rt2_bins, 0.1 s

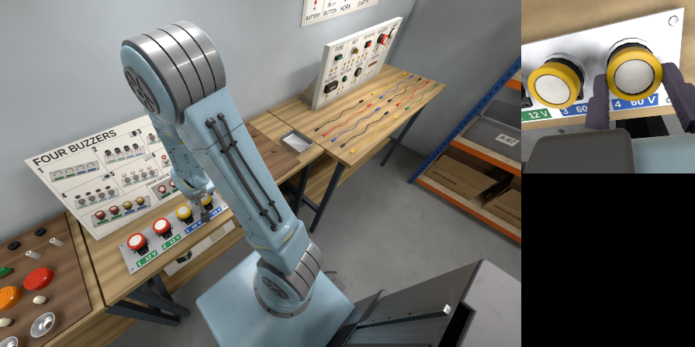R 432 55 853, 25 0 -97, 1 -100 0, 47. Base. Camera -2 135 1466, 49 -41 -77, -65 -76 0

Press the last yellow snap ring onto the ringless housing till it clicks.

0 128 128 128 128 128 128 126 128 128 128
